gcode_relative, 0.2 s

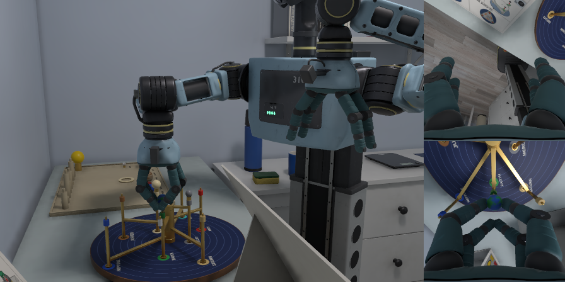R 528 -20 156, 0 0 -100, -67 74 0, 16, tips 19 -16 131, 19 16 131, -19 6 130, -19 -5 130. L 371 263 307, 0 0 -100, 0 -100 0, 112, tips 19 66 131, 19 -66 131, -19 -66 131, -19 66 131. Base. Camera 1007 615 448, -69 -70 -21, -71 70 0

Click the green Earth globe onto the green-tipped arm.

T1 G91 G1 X0.1 Y0.2 Z-3.9 A0.0 B0.0 C0.0 S1.2
